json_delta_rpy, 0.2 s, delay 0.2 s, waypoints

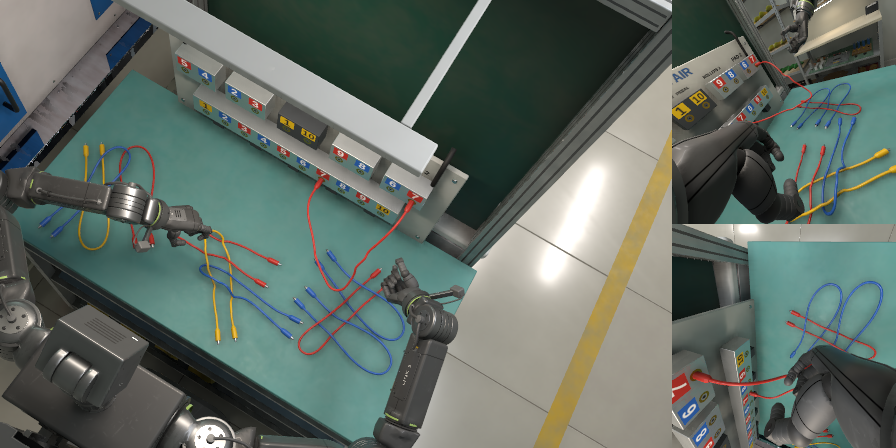R 597 -337 286, 60 80 -6, -2 -6 -100, 14, tips 14 21 90, 14 58 92, 5 37 62, -8 34 56, -18 32 50. L 427 68 209, -8 -20 -98, -73 68 -8, 14, tips 15 -20 91, 15 -58 91, 5 -37 62, -9 -34 55, -18 -33 50. Base. Camera 18 -312 1710, 38 8 -92, 49 -86 13

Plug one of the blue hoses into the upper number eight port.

{"right": {"position": {"x": -96.9, "y": 48.1, "z": 0.0}, "rotation": {"roll": 10.7, "pitch": 23.2, "yaw": -2.8}, "grip": 0.18, "thumb": {"thumb_x": 0.0, "thumb_y": -0.1, "thumb_z": 0.0}, "index": {"index_x": -0.7, "index_y": 0.3, "index_z": -0.2}, "middle": {"middle_x": 0.9, "middle_y": -0.5, "middle_z": 0.1}, "ring": {"ring_x": 0.0, "ring_y": 0.0, "ring_z": -0.2}, "little": {"little_x": 0.2, "little_y": 0.0, "little_z": 0.1}}, "left": {"position": {"x": 8.7, "y": 5.0, "z": -70.0}, "rotation": {"roll": -0.3, "pitch": -0.5, "yaw": 0.5}, "grip": 0.19, "thumb": {"thumb_x": 0.2, "thumb_y": 0.8, "thumb_z": 0.8}, "index": {"index_x": -0.3, "index_y": -0.6, "index_z": 0.0}, "middle": {"middle_x": 0.0, "middle_y": 0.0, "middle_z": 0.1}, "ring": {"ring_x": 0.0, "ring_y": 0.0, "ring_z": 0.1}, "little": {"little_x": 0.8, "little_y": -0.2, "little_z": -0.1}}}
